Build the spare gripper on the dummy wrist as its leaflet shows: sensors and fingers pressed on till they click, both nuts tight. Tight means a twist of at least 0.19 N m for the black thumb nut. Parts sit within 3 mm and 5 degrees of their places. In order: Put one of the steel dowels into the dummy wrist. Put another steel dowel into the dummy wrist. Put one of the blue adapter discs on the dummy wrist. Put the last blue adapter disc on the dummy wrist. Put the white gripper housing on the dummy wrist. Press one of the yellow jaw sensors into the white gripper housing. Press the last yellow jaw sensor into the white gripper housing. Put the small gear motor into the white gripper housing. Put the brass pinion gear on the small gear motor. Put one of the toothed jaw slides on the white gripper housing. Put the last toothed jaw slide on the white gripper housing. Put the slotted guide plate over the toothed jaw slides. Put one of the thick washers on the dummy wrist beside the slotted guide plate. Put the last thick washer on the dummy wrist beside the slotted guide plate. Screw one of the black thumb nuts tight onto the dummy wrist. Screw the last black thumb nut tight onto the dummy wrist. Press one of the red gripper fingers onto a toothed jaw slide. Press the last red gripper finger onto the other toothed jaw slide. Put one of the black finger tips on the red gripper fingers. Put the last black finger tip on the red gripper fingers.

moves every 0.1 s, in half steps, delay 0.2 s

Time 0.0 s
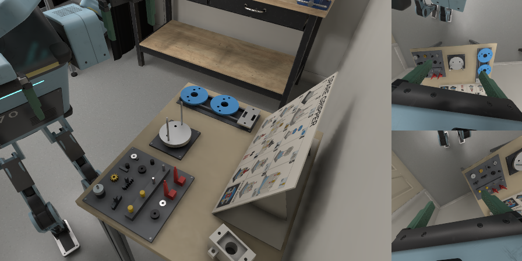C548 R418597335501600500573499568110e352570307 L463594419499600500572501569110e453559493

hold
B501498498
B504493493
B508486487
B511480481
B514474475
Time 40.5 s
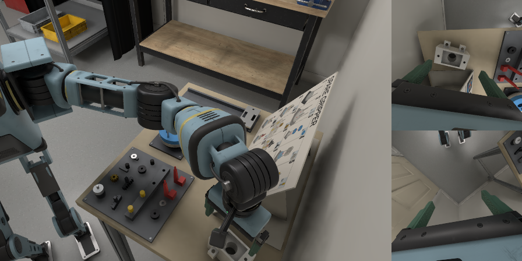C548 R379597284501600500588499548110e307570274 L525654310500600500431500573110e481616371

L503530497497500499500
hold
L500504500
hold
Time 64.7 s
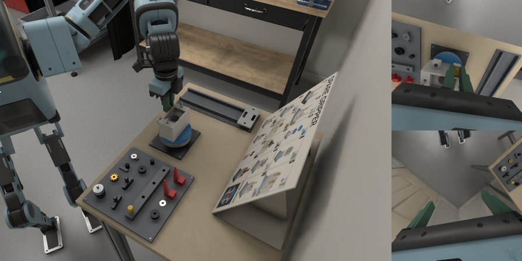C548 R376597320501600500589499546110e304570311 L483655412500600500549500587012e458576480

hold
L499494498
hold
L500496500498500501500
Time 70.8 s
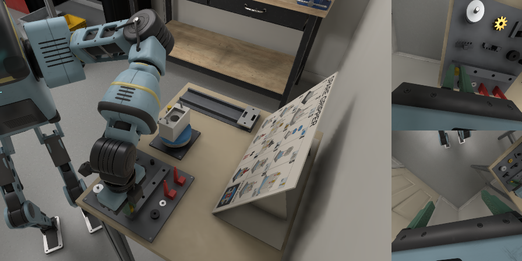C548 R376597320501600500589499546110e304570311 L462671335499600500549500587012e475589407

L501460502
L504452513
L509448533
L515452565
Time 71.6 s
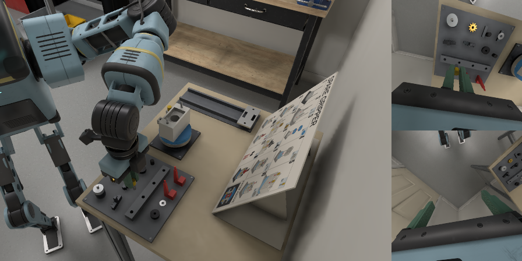C548 R376597320501600500589499546110e304570311 L466653350499600499549501587012e478585429

L525472608
L525472608
L525472610
L525474610
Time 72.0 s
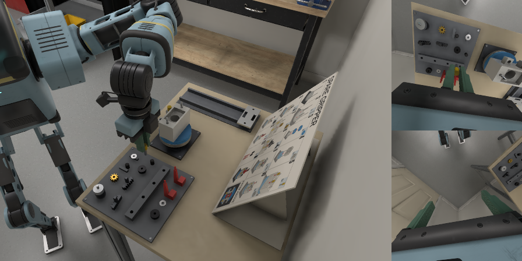C548 R376597320501600500589499546110e304570311 L471646373499600499550501587012e481596453

L525480603
L518494574
L510508545
L507514529
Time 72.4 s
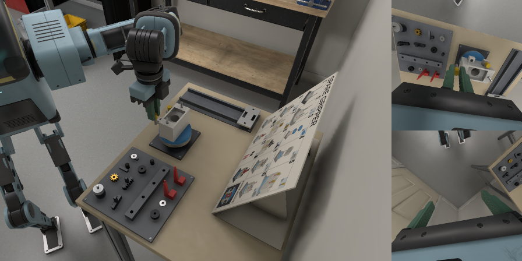C548 R376597320501600500589499546110e304570311 L476641394499600499550502586012e480617467

L506516525
L506518517e493518517
L502520508e494504515
L501514502
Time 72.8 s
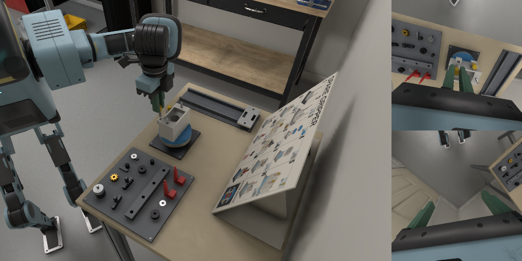C548 R376597320501600500589499546110e304570311 L477644400499600500550501586012e478624470

hold
hold
hold
L499500498
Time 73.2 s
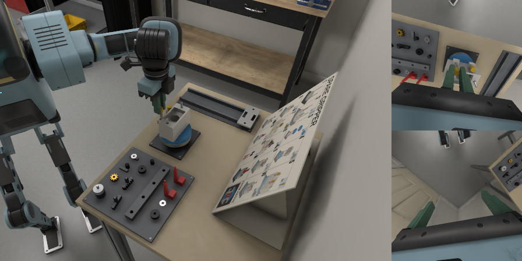C548 R376597320501600500589499546110e304570311 L477647401499600500550500586012e478624471

L497502497501500502500
L497504497
L499506498
L500510500
L500514500
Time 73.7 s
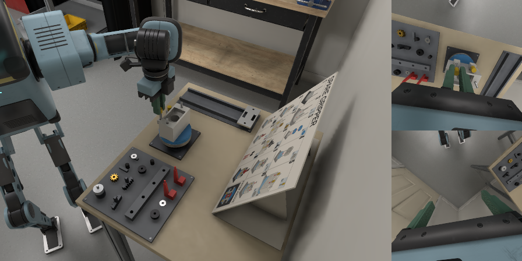C548 R376597320501600500589499546110e304570311 L477647400499600500550501586012e478624471

hold
hold
L500500500
hold
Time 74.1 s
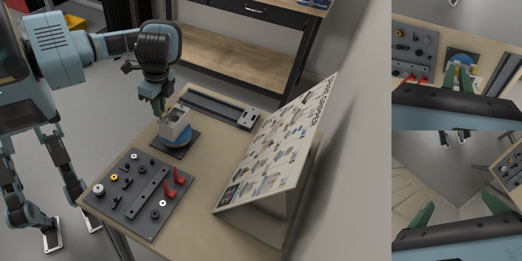C548 R376597320501600500589499546110e304570311 L477649400499600500550501586012e478625471

hold
L500512500500502500500
L500524500
L501526502
L500520500
L500516500
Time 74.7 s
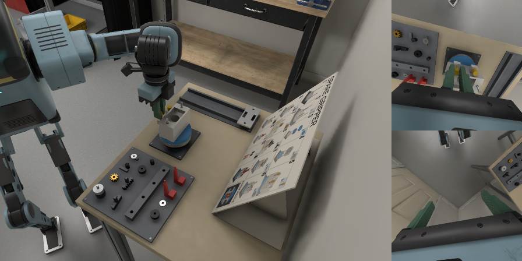C548 R376597320501600500589499546110e304570311 L477652400499600500551501586012e477627472

L500514500
L500516500
L502520499
hold
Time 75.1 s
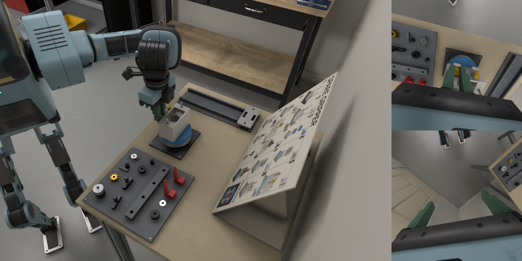C548 R376597320501600500589499546110e304570311 L477654400499600500551501586012e477628473

hold
L502510499
L502504499
L500498500
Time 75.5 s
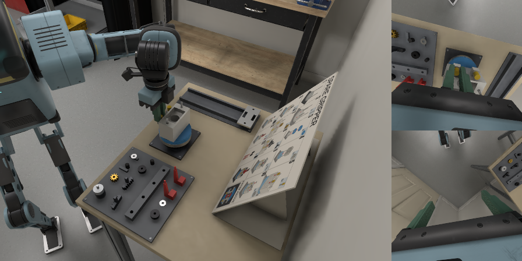C548 R376597320501600500589499546110e304570311 L477655400499600500551501586012e477628473

L500494500
L500492500
hold
hold
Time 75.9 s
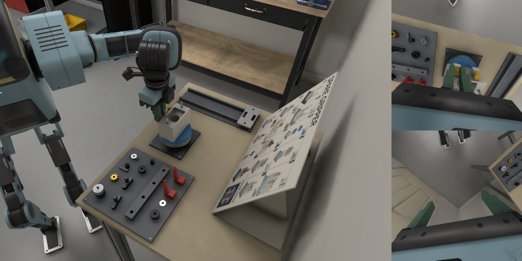C548 R376597320501600500589499546110e304570311 L477654400498600500551501586012e477628472

hold
L500502500499500496500
L500504500498500494500
L500504500
hold
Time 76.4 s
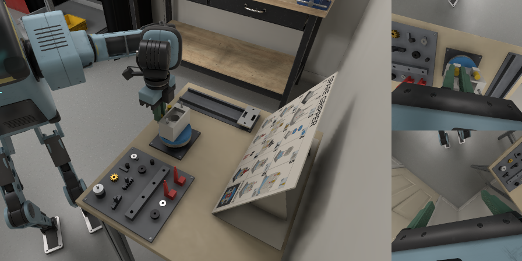C548 R376597320501600500589499546110e304570311 L477655400499600499551501586012e477628473

hold
L500500500499500498510
hold
hold
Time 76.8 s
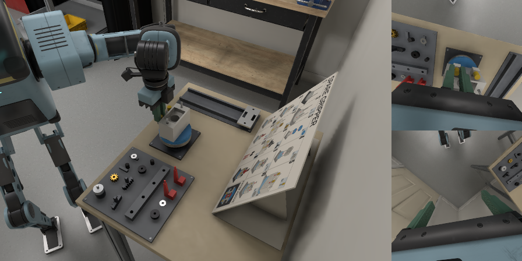C548 R376597320501600500589499546110e304570311 L477655400501600499551500586018e477628473

hold
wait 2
L500484500501500502500
L497466497501500504500
L484460478
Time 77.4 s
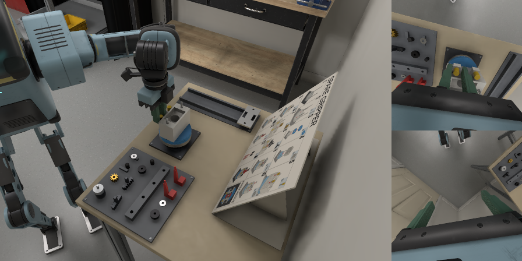C548 R376597320501600500589499546110e304570311 L477654400501600499551500586022e477628473

L466466452
L447486429
L435510412
L431524405
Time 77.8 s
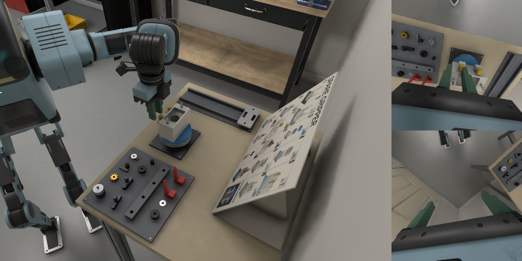C548 R376597320501600500589499546110e304570311 L472647394500600500551500586022e480614465

L431528405e509416405
L431528405
L429528403
L429528405
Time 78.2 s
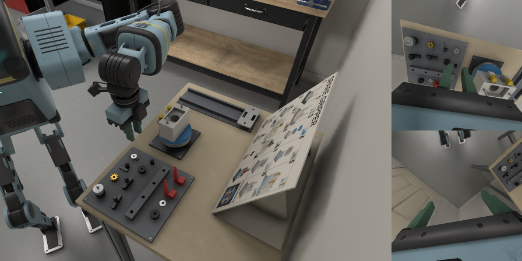C548 R376597320501600500589499546110e304569311 L458652375500600501551499586022e482595444

L432530407
L443532422e480484399
L457534440
L477532468
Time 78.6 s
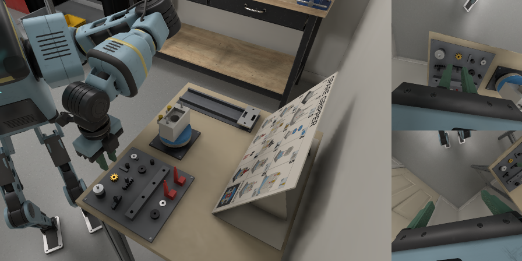C548 R376597320501600500589499546110e304570311 L443658355500600501550499586022e478586419

L492526488
hold
L500504500
hold
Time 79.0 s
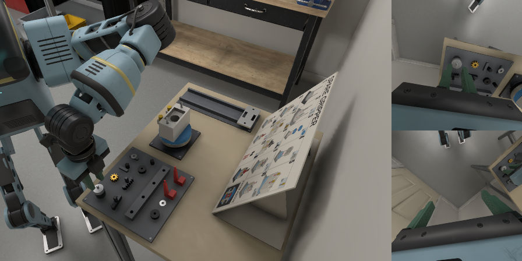C548 R376597320501600500589499546110e304570311 L439664350500600501550499587022e477587413

hold
L500514500498500501496
L500524500
L500526500
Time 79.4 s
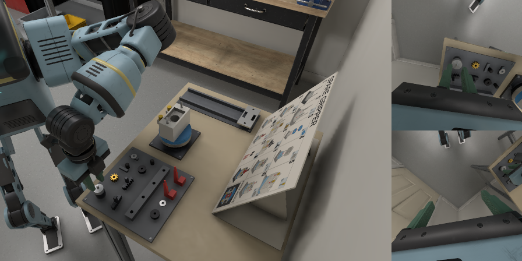C548 R376597320501600500589499546110e304570311 L439665349499600500550500586018e477587413

L500518500
L500510500
hold
hold
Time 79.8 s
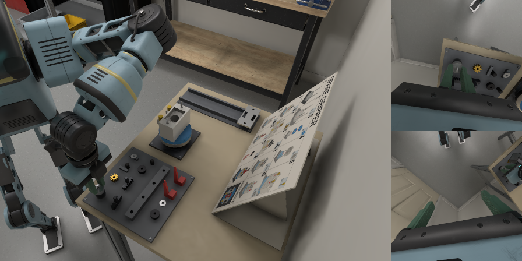C548 R376597320501600500589499546110e304570311 L439669350499600500550500586018e477589412

L500500500500498500482
hold
hold
hold
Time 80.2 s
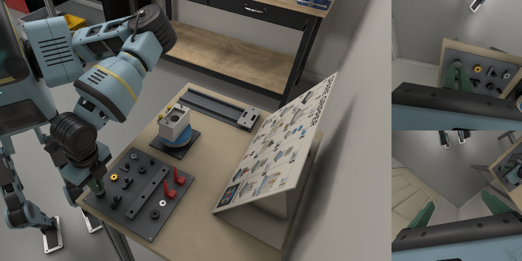C548 R376597320501600500589499546110e304570311 L439669350499600500549500587005e477589412

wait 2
Le495490497
Le488476495
L497500499500502500500e479460492
Le472452490
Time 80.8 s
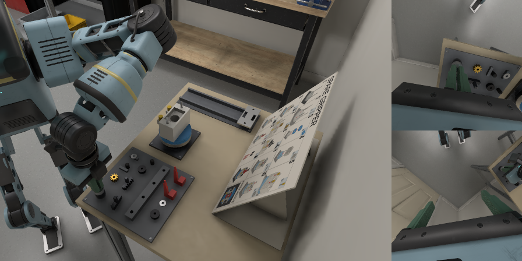C548 R376597320501600500589499546110e304570311 L439669350499600500550501587005e476586412

Le469452489
Le469454489
L500498500e469458489
L501484502e486480502
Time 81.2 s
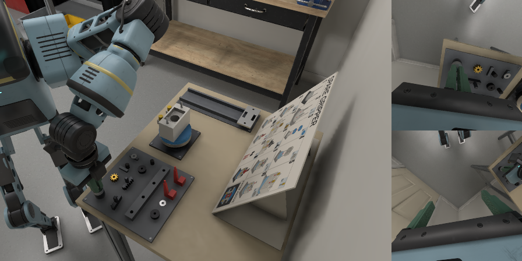C548 R376597320501600500589499546110e304570311 L439669349499600500550500587005e470576410

L504466505503500501500e507500523
L522448522e519504551
L541438541500500500500
L558436561
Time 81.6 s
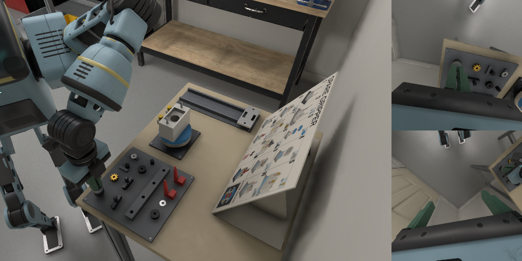C548 R376598320501600500589499546110e304570311 L440665350499600501550500587005e470574415

L568442574
L575446581
L579446581
L580446583
